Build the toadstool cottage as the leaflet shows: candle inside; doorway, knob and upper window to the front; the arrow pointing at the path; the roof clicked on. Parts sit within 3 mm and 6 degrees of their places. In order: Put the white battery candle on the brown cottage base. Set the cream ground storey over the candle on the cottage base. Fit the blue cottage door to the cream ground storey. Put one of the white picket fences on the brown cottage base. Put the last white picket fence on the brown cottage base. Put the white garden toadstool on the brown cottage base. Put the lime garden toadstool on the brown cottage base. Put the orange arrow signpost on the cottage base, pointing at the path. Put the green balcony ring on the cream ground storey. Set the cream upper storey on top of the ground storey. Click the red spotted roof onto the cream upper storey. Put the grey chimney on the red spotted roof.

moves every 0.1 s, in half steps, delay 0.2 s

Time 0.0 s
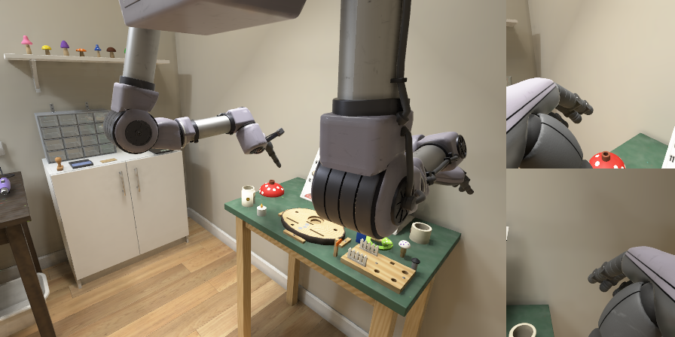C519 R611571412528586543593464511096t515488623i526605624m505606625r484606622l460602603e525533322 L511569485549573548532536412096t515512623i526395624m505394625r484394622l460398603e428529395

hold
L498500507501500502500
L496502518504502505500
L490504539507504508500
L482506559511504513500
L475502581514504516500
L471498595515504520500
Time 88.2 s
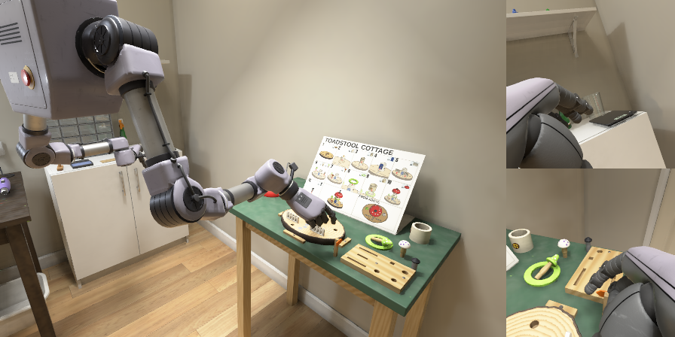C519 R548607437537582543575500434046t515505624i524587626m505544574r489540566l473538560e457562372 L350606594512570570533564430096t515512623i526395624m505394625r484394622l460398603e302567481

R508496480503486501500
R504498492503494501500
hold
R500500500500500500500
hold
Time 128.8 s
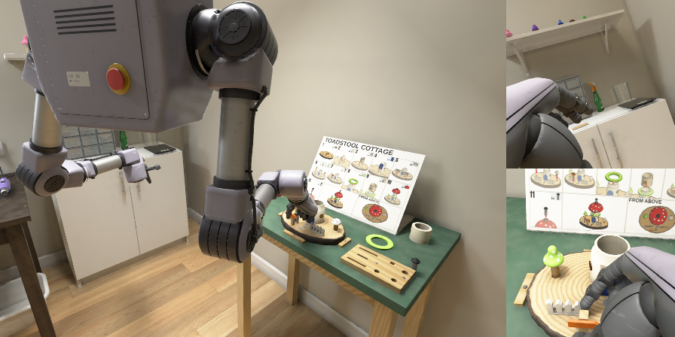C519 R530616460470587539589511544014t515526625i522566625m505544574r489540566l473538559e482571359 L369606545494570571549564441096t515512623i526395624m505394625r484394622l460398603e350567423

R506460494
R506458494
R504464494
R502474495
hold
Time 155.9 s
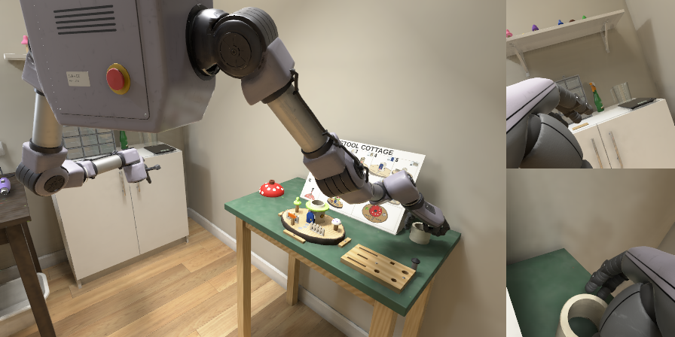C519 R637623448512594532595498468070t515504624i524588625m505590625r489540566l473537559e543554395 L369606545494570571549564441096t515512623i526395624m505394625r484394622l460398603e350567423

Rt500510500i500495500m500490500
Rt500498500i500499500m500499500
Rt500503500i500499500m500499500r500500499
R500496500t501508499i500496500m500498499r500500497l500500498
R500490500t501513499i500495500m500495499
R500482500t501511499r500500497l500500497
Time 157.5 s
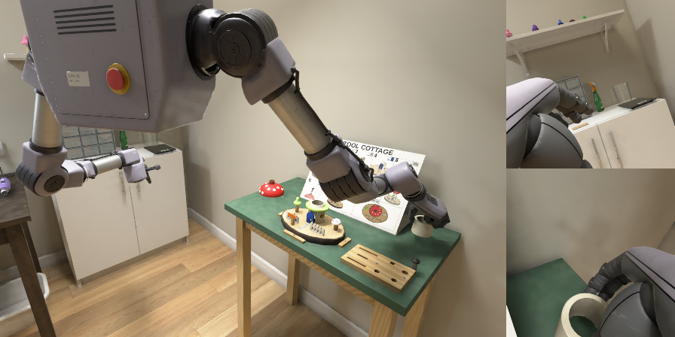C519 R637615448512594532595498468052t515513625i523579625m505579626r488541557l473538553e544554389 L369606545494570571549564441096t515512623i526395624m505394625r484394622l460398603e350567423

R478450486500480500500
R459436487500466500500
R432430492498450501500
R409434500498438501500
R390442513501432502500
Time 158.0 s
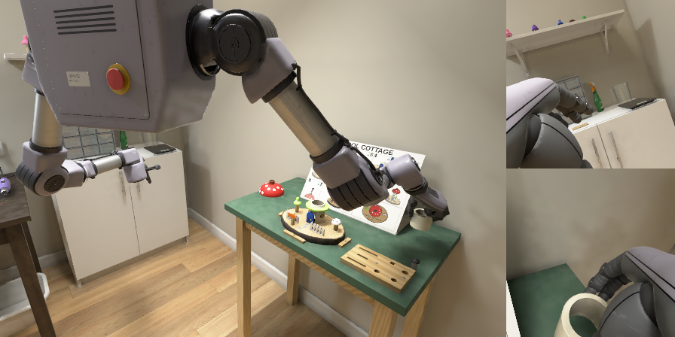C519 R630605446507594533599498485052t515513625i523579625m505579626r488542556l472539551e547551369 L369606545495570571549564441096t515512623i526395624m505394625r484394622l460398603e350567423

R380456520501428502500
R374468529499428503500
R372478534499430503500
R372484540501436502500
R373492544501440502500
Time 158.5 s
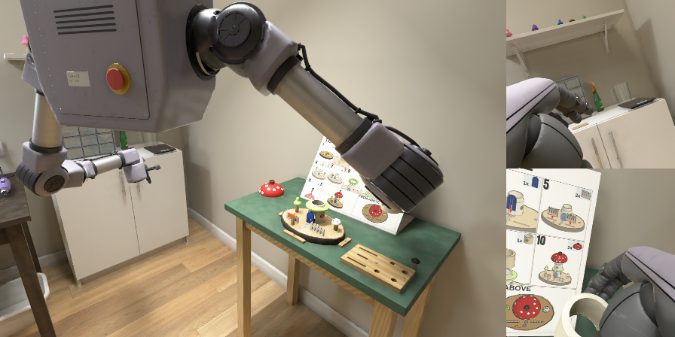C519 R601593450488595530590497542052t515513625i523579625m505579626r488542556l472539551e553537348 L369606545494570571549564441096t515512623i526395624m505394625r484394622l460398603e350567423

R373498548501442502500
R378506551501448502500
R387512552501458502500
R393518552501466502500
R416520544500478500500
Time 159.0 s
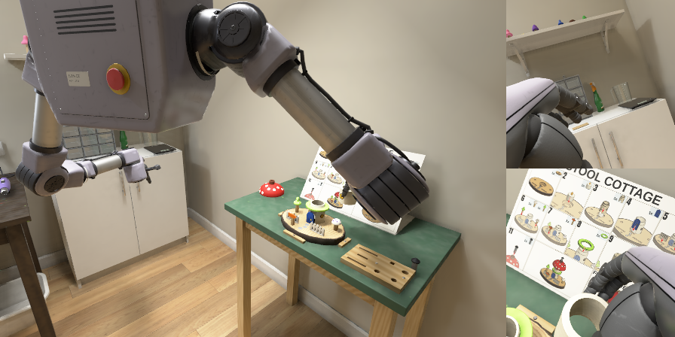C519 R569593462475595521560498580052t515513625i523579625m505579626r488542556l472539551e542551354 L369606545494570571549564441096t515512623i526395624m505394625r484394622l460398603e350567423

R440522534500488500500
R467518520500494500500
R486512509
R499506503
hold
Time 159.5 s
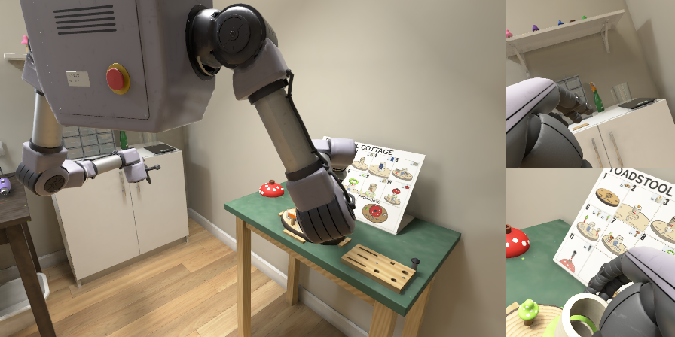C519 R553598471472595518548498588052t515513625i523579625m505579626r488542556l472539551e527564364 L369606545494570571549564441096t515512623i526395624m505394625r484394622l460398603e350567423

R500500500
hold
hold
R500500500499500498500
R500500500499498496500
R500502500496496495500t500512499r500501500l500501500
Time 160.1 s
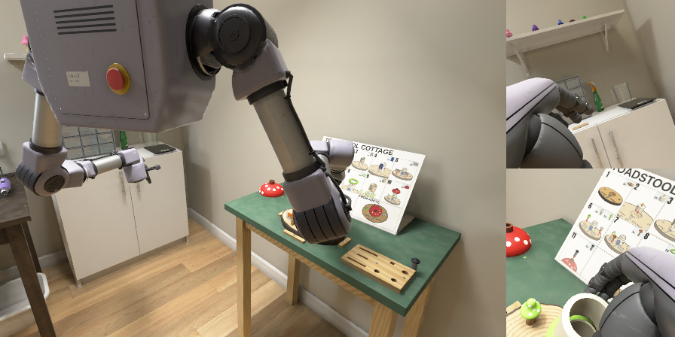C519 R553598471473595517548498588052t515513625i523579625m505579626r488542556l472539551e526564364 L369606545494570571549564441096t515512623i526395624m505394625r484394622l460398603e350567423

R500504500496496495500
R500510500
R500514500499500498500
R500514500
R500510500
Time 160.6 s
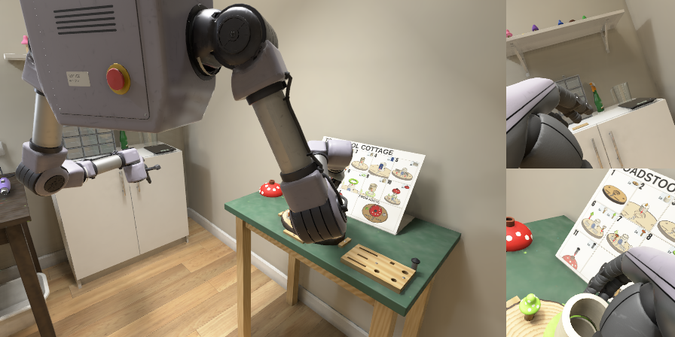C519 R553600471475596515546498589052t514513625i523579625m505579626r488543556l472540551e525565366 L369606545494570571549564441096t515512623i526395624m505394625r484394622l460398603e350567423

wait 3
Rt500506499i500497500m500497499
Rt501500500i500499500m500499500
Rt500499500i500501500m500501500
Ri500501500
Rt500499500i500501500m500501500
Ri500502500m500502500
Rt500495500i500505500m500506500
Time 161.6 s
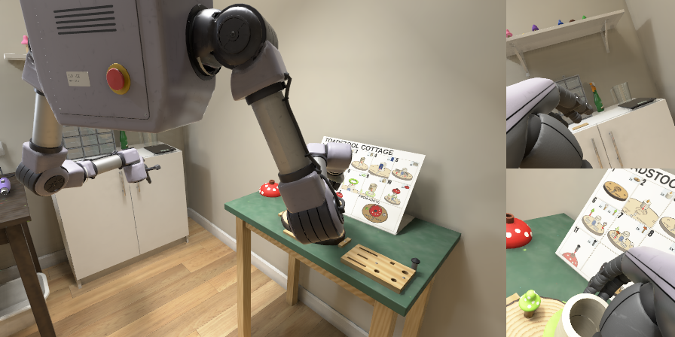C519 R553601471476596515546498589056t515510624i524580625m505581626r488543556l472540551e524566366 L369606545494570571549564441096t515512623i526395624m505394625r484394622l460398603e350567423

Rt500493500i501508500m500508500r500498504l500499504
Rt500495500r500499505
Rr500499505l500499504
Rr500499506l500499504
Rl500499504
R500498500r500499504l500499503
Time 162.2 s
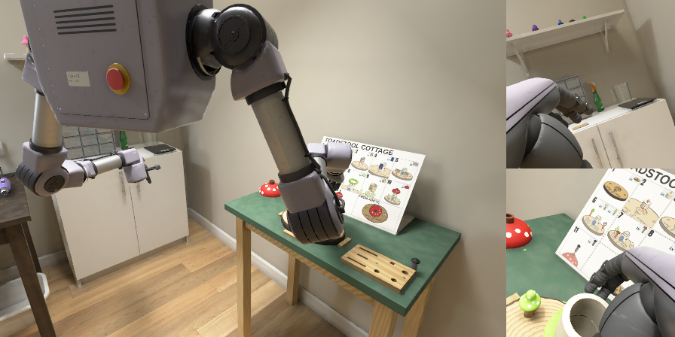C519 R553601471476596515546498589069t514504624i524588625m505589626r489541562l473539556e524566366 L369606545494570571549564441096t515512623i526395624m505394625r484394622l460398603e350567423

R500494500
R502484499
R504472499
R505462496
R505456496
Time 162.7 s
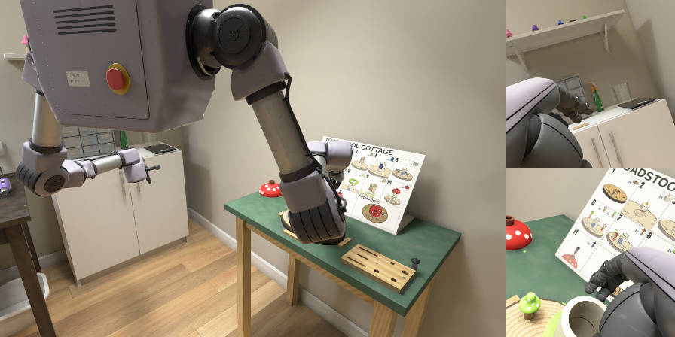C519 R553598470476596515546498589070t514504624i524588625m505589626r489540566l473538559e526565365 L369606545494570571549564441096t515512623i526395624m505394625r484394622l460398603e350567423

R505460496
R504468499
R502478499
hold
hold
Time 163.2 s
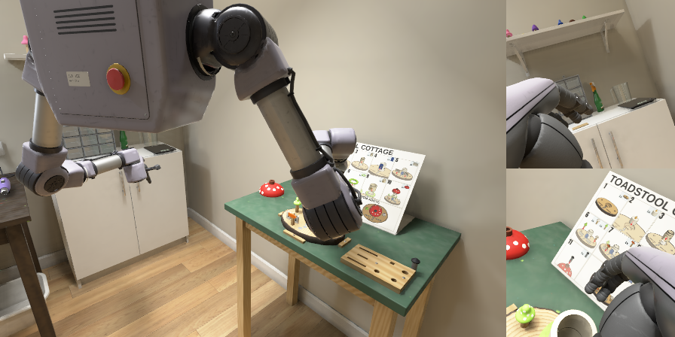C519 R554589470476596515546498589070t514504624i524588625m505589626r489540566l473538559e532562364 L369606545494570571549564441096t515512623i526395624m505394625r484394622l460398603e350567423

hold
B500504500
B500515501
B500531503
B501546504
B501556505
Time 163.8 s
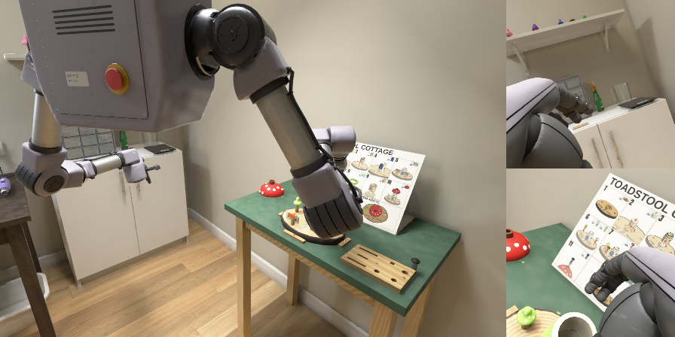C519 R551589471476596515546498589070t514504624i524588625m505589626r489540566l473538559e527561366 L366607546494570571549564441096t515512623i526395624m505394625r484394622l460398603e345567425

B501560505
B500556504
B500548503
B501535503
B501519502
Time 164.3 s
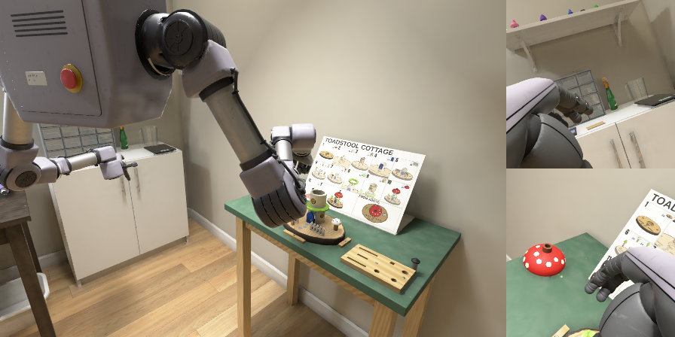C519 R522589483475596515544498590070t514504624i524588625m505589626r489540566l473538559e500561377 L336606555493570571550564442096t515512623i526395624m505394625r484394622l460398603e318567433

hold
hold
hold
hold
hold
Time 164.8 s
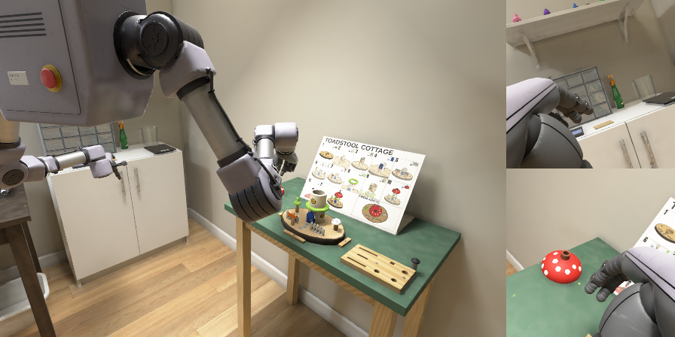C519 R516589485476596514544498590070t514504624i524588625m505589626r489540566l473538559e496561379 L330606556493570571550564442096t515512623i526395624m505394625r484394622l460398603e313567434

hold
R501500515500502500500t501502500i500497500m500498500
R503502533499506498500t501505500i499494500m500494500
R506506561499512498500t500509500i499491500m500491500
R511512585499518496500t500511500i499490500m500490500
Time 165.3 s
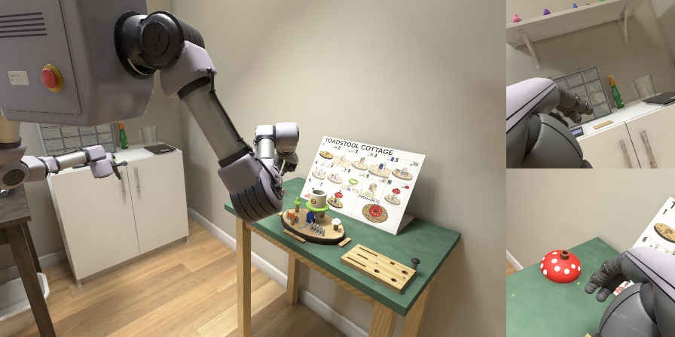C519 R516589487476596514545498589068t515505624i524587625m505588626r489540566l473538559e494564383 L330606556493570571550564442096t515512623i526395624m505394625r484394622l460398603e313567434

R510516609498524494500t500510500i500495500m500495500
R510522626498526494500t500503500i500495500m500494500
R511526634497528492500t500503500
R513528629497528492500i500498500m500497499
R509528618497524492500t501512498i500494499m500494498r500500498l500500499
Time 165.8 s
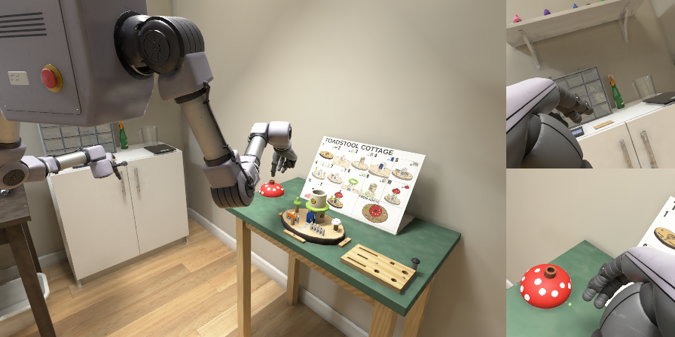C519 R519593512481597517560498580045t515517625i523576625m505577626r489540566l473538559e477568418 L329606557493570571550564442096t515512623i526395624m505394625r484394622l460398603e313567434

R509528599498518494500t500501500i500500501m500500499r500499500l500500501
R506522572499514496500i500501500m500501500r500500501
R505514545m500503501r500500501l500500501
R503508522501504497500
hold
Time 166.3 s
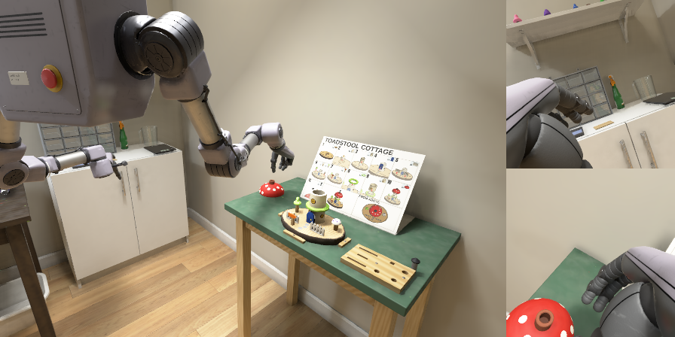C519 R522600537487598517572498569039t515520624i523574625m505574625r489540566l473538560e472558441 L329606557493570571550564442096t515512623i526395624m505394625r484394622l460398603e313567434

R500502500
hold
R500502500
R499506503
R494514506
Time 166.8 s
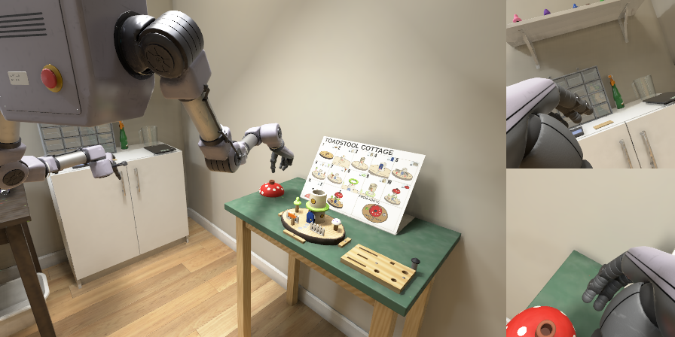C519 R523601539488598518573497568041t515519625i523575625m505575625r489540566l473538560e472558442 L329606557493570571550564442096t515512623i526395624m505394625r484394622l460398603e313567434

R488524515
R483536519
R482544521
R484546520
R485544518
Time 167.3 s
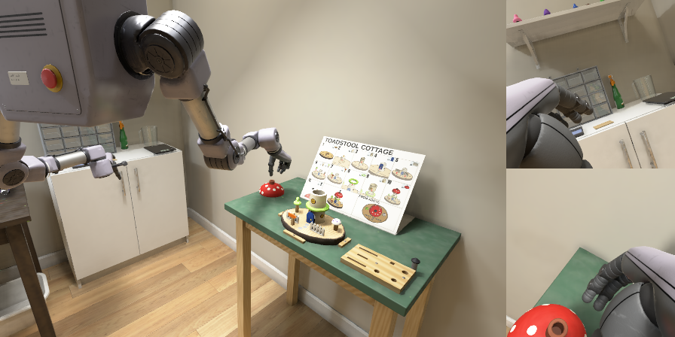C519 R520608542488598517573497568041t515519625i523575625m505575625r489540566l473538560e471556445 L329606557493570571550564442096t515512623i526395624m505394625r484394622l460398603e313567434

R488536515
R493530509
R495524504
R499516503
R499510503
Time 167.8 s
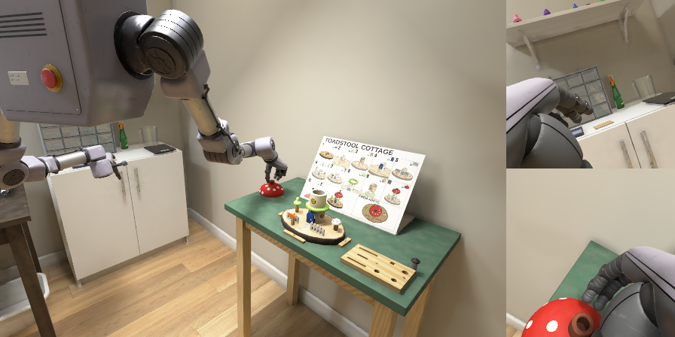C519 R517617546488598518573497568041t515519625i523575625m505575625r489540566l473538560e470553449 L329606557493570571550564442096t515512623i526395624m505394625r484394622l460398603e313567434

R501504502
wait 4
R502500499
hold
R502500499
hold
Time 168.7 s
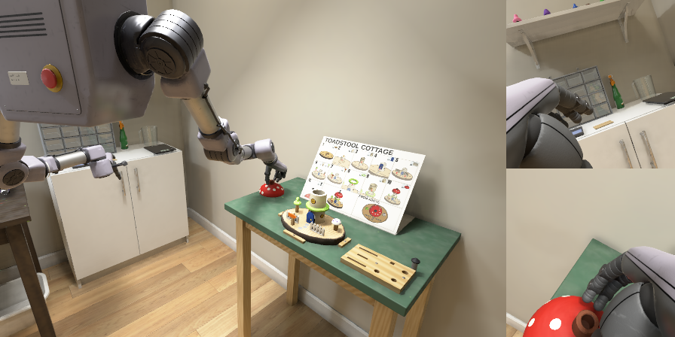C519 R517618546488598518573497568041t515519625i523575625m505575625r489540566l473538560e470552450 L329606557493570571550564442096t515512623i526395624m505394625r484394622l460398603e313567434

hold
Rt500505500i500497500m500497500
Rt500506500i500496500m500495500
Rt500506500i500496500
Rt500505500i500496500m500495500
Rt500505500i500496500m500495500
Rt500501500i500496500m500495500
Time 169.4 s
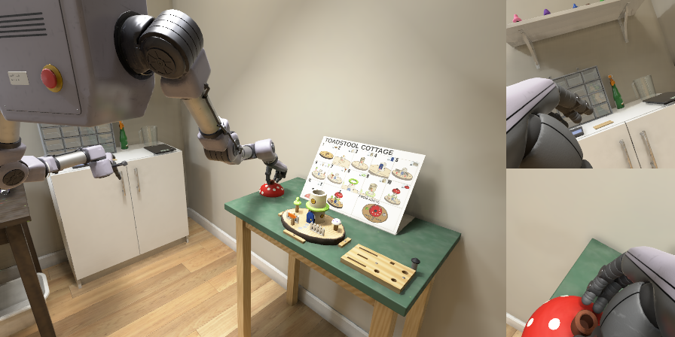C519 R517618546488598518573497568031t515524625i523571625m505571625r489540566l473538560e470552450 L329606557493570571550564442096t515512623i526395624m505394625r484394622l460398603e313567434

R500500500t500499500i500496500m500495500
Ri500496500m500495500
Ri500496500m500495500
Ri500496500m500495500
Ri500496500m500499500
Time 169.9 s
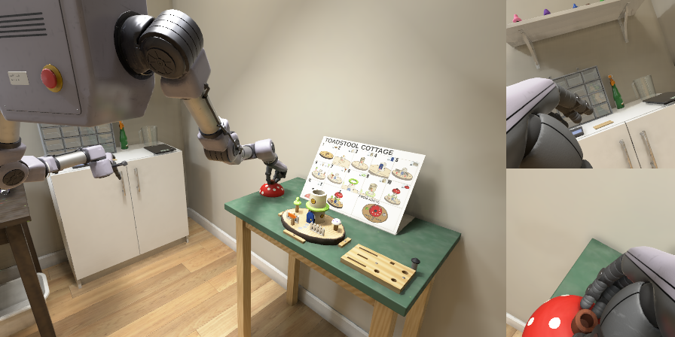C519 R517618546488598518573497568024t515525625i522565625m505563625r489540566l473538560e470552450 L329606557493570571550564442096t515512623i526395624m505394625r484394622l460398603e313567434

Ri500495500m500501500
Rt500503500i500499500m500499500
R499496498t501511498i500497499m500494498r500500499l500500499
R499490498t501517496i500494498m500491497r500500497l500500497
R500482500t501514496m500493497
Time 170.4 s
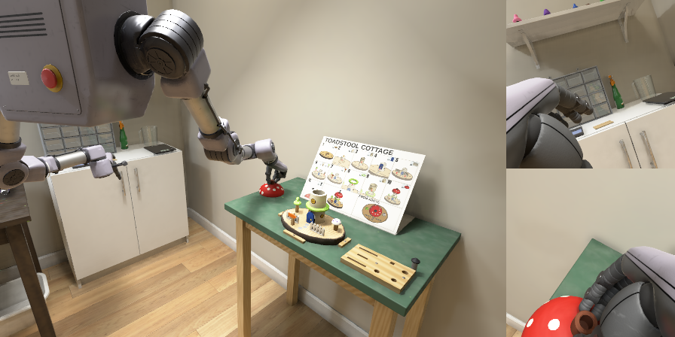C519 R517618546488598518573497568022t515525625i522562626m505561626r489540566l473538560e470552450 L329606557493570571550564442096t515512623i526395624m505394625r484394622l460398603e313567434

R501476502t501515496i499492497m500492497r500500497
R501472502r500500497l500500498
R500474500t501516496m500492496l500500498
R501480502t502518495i499491497m500491496r500500497l500500498
R501488502t502520494m500490495r500500497l500500498
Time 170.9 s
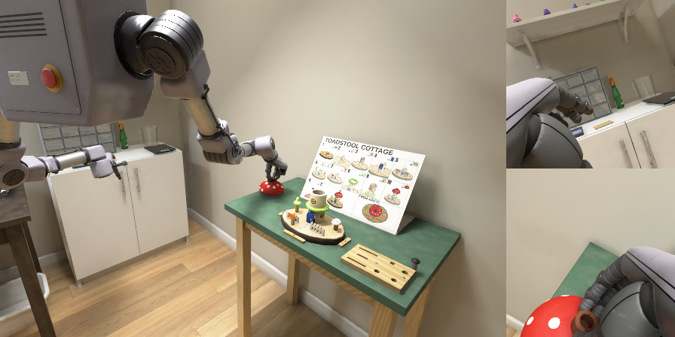C519 R517613546488598518573497568019t515527624i522561625m505560626r489540562l473538556e469554448 L329606556493570571550564442096t515512623i526395624m505394625r484394622l460398603e313567434

Rt502521493i499490496l500501498
Rr500501497l500501498
Rl500501498
hold
R502494495499502498500i499490497r500501499l500501498
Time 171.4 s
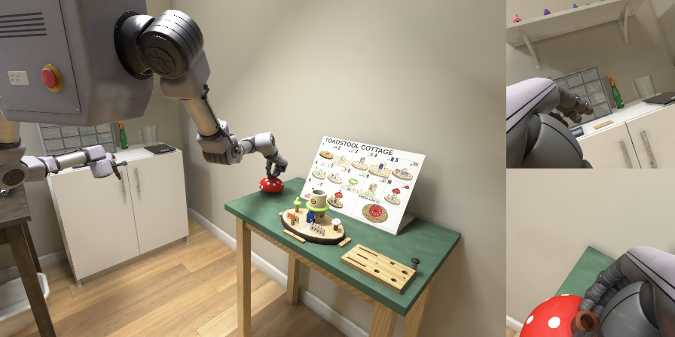C519 R517611546488598518573497568018t515527624i522561625m505560625r488541557l473539553e469554448 L329606557493570571550564442096t515512623i526395624m505394625r484394622l460398603e313567434

R507488485
R515476465498506501500
R528462446498510501500
R538448427499516498500
R545438410499520498500
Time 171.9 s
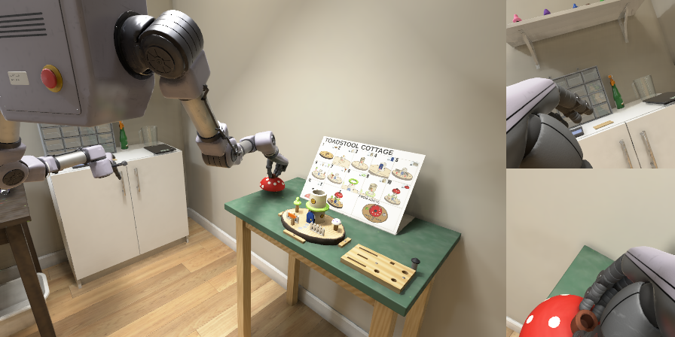C519 R519608541489598517575497566018t515528624i522561625m505560625r488542556l472540551e470558442 L329606557493570571550564442096t515512623i526395624m505394625r484394622l460398603e313567434

R549434403497522499500
R548432401497522499500
R550434400497524499500
R551440398498524501500
R553442397498524501500
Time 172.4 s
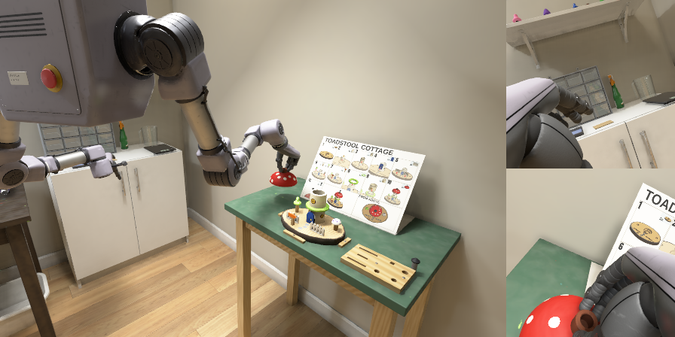C519 R530592518494598518586496551018t515528624i522561625m505560625r488542556l472540551e476566424 L329606557493570571550564442096t515512623i526395624m505394625r484394622l460398603e313566434

R556444392496524499500
R554454392496524499500
R555464390497524499500
R554480392497522499500
R549500405496518499500
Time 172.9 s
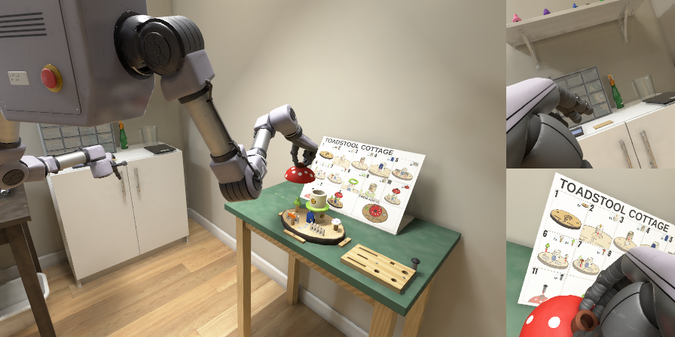C519 R543578491498598518595496532018t515528624i522561625m505560625r488542556l472540551e492565402 L329606557493570571550564442096t515512623i526395624m505394625r484394622l460398603e313566434

R538518426498514501500
R525528451498508501500
R514526472
R506520487500502500500
R503510497
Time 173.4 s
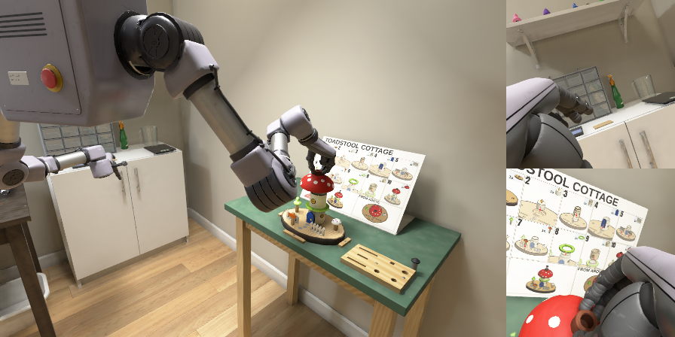C519 R553581471500599516598496520018t515528624i522561625m505560625r488542556l472540551e504556381 L329606556493570571550564442096t515512623i526395624m505394625r484394622l460398603e313567434

hold
hold
hold
hold
R500500500
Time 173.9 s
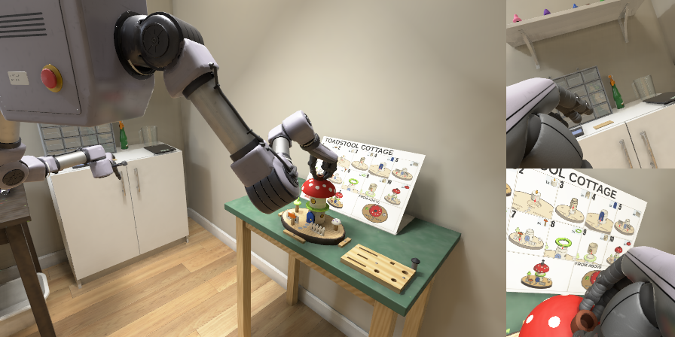C519 R553583470501599517598496520018t515528624i522561625m505560625r488542556l472540551e504556381 L329606557493570571550564442096t515512623i526395624m505394625r484394622l460398603e313567434

R500502500499500498500
R502506499
R502510499499500498500
R502508499
R500506500
hold
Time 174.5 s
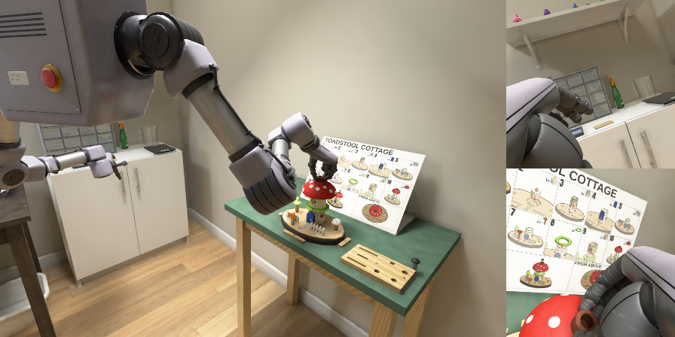C519 R553585470502599516598495520018t515528624i522561625m505560625r488542556l472540551e503557381 L329606557493570571550564442096t515512623i526395624m505394625r484394622l460398603e313567434

hold
Rm500489494r500501500l500501500
hold
hold
R500502500
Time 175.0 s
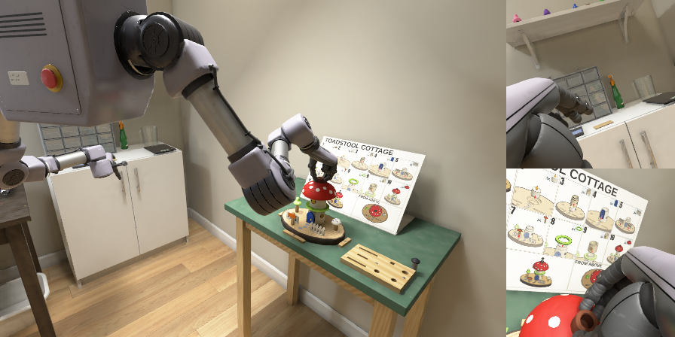C519 R553585470502599516598495520018t515528624i522561625m505560625r488543556l472540551e502558381 L329606557493570571550564442096t515512623i526395624m505394625r484394622l460398603e313567434

R500504500
R500506500
R500508500
R500512500
R499514498
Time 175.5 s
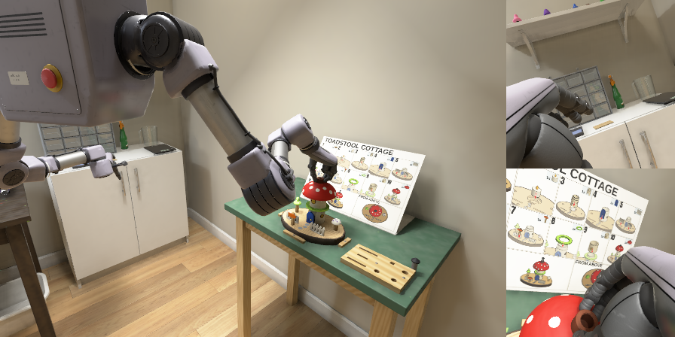C519 R553586470502599516598495520018t515527624i522561625m505560625r488543556l472541551e502558381 L329606557493570571550564442096t515512623i526395624m505394625r484394622l460398603e313567434

R499514498498500501500
R497516499
R497514499
Ri499491497m500490497
hold
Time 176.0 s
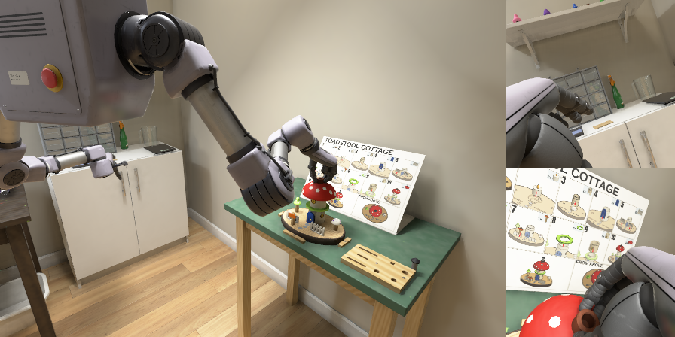C519 R554587471502599516598495520018t515527624i522560625m505559624r488543556l472541551e501559381 L330606557493570571550564442096t515512623i526395624m505394625r484394622l460398603e313567434

hold
R499510498
R499506498
R497498499
R497494499
R499492498
R500490500
hold
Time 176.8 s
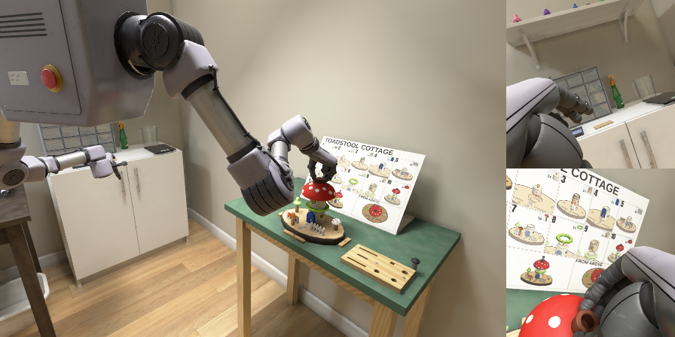C519 R553586470502599516598495520018t515527624i522561625m505559625r488543556l472541551e502558381 L329606557493570571550564442096t515512623i526395624m505394625r484394622l460398603e313567434

hold
R500498500
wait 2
R502500499
hold
R504502499
R504504499
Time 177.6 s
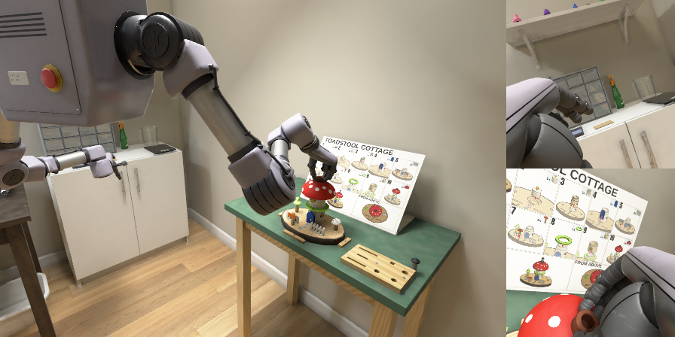C519 R553585470502599516598495520018t515527624i522561625m505559625r488543556l472541551e503558381 L329606557493570571550564442096t515512623i526395624m505394625r484394622l460398603e313567434

R501504497
R499504498
R500502500
hold
hold
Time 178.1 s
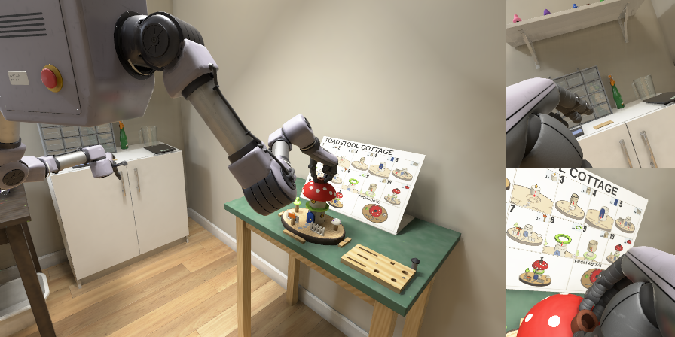C519 R554586470502599516598495520018t515527624i522561625m505559625r488543556l472541551e503558380 L329606557493570571550564442096t515512623i526395624m505394625r484394622l460398603e313567434

hold
Rt501511498i500495499m500495498
Rt499500500i500499500m500499500
Rt500499500i500501500m500501500
hold
Rt500500499i500501500m500501500
Ri500501500m500501500
Rt500496500i501506500m500506500
Rt500492500i501511499m500512499r500498505l500498504
Rt500493501i501509500m500511500r500499505l500499504
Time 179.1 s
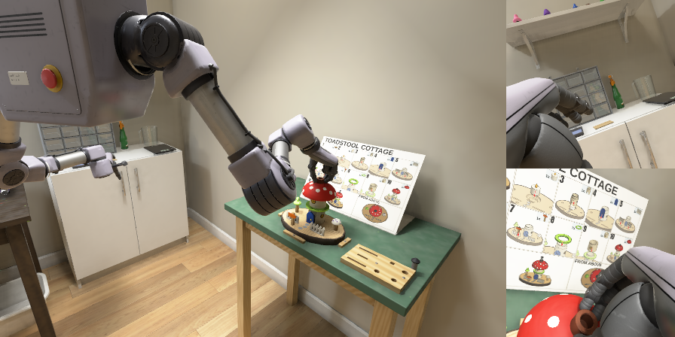C519 R554586470502599516598495520024t515524624i522564625m505562626r488543556l472541551e503558381 L329606557493570571550564442096t515512623i526395624m505394625r484394622l460398603e313567434

Rt500497500r500499505l500499504
Rt500502500r500499505l500499505
Rr500499505
Rt500503500l500499504
hold
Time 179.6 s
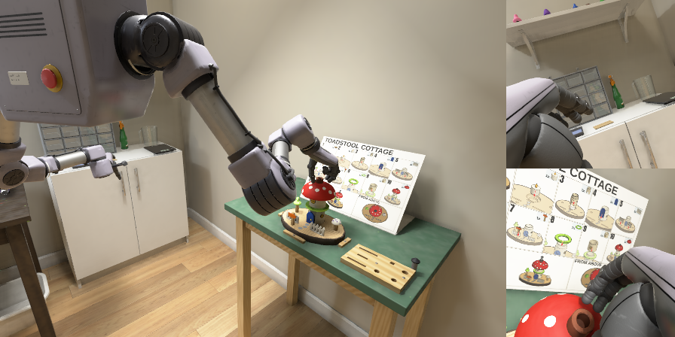C519 R554586470502599516598495520039t515519624i523573625m505573625r489540564l473538558e503558380 L329606557493570571550564442096t515512623i526395624m505394625r484394622l460398603e313567434

R500498500
R500494500
R499484498
R499472498
R501462497
R501456497
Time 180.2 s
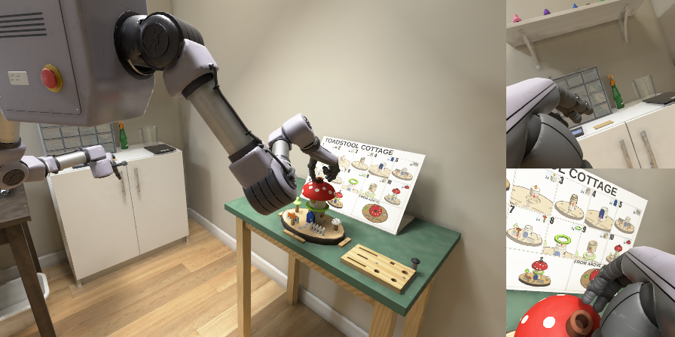C519 R554584470502599516598495520037t515521624i523573625m505573625r489540566l473538560e504556380 L329606557493570571550564442096t515512623i526395624m505394625r484394622l460398603e313567434

R501458497
R499466498
R499480498
hold
R500498500
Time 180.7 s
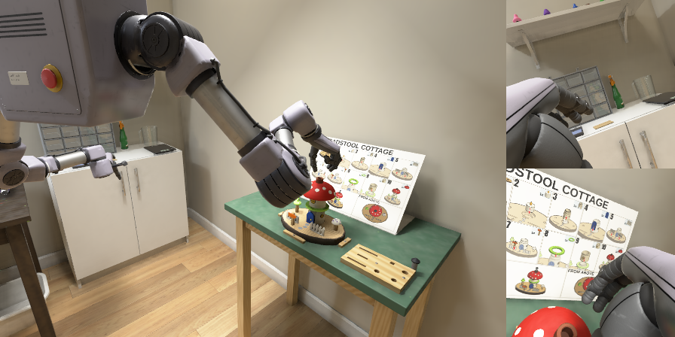C519 R554574469502599516598495520037t515521624i523573625m505573625r489540566l473538560e510551379 L329606557493570571550564442096t515512623i526395624m505394625r484394622l460398603e313567434

hold
R500500500
Rt500499501i500501501m500499500
Rt500492502i501509502m500490495
Rt500481502i502520502m500478479
Rt500473499i502524500m500472459
Rt500475497i502522497m500481459
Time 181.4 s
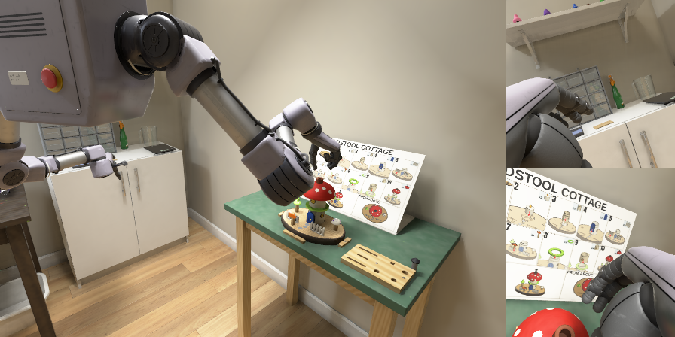C519 R554574469502599516598495520041t515516626i523578627m505567623r489540566l473538560e511551379 L329606557493570571550564442096t515512623i526395624m505394625r484394622l460398603e313567434

Rm500493475
Rm500500488
Rm500500495
Rm500500496
R504502494500504500500t501503501i500498500
